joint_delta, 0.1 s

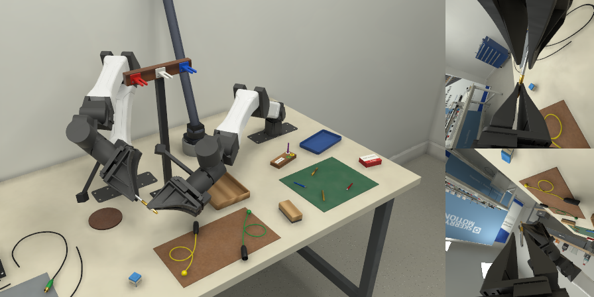R joints -40 -34 140 28 34 -78, 339 -381 167, 84 38 -39, -54 60 -59, 20. L joints 56 63 43 5 69 109, 376 -350 153, 18 -93 -33, -49 20 -85, 6. Camera 1186 -688 824, -71 48 -51, 56 83 -1

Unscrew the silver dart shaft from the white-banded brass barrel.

R488546461507487679500 L500500500500500503494
